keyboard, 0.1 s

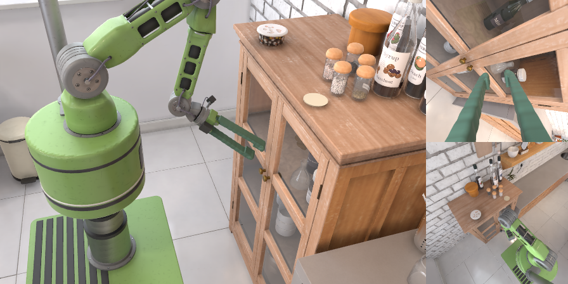R 165 920 1113, 83 55 -10, 51 -82 -25, 44. Camera 1898, 1 62 78, 100 -2 0

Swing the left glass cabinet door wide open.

> a4 f17 w7 k1 q1 l3
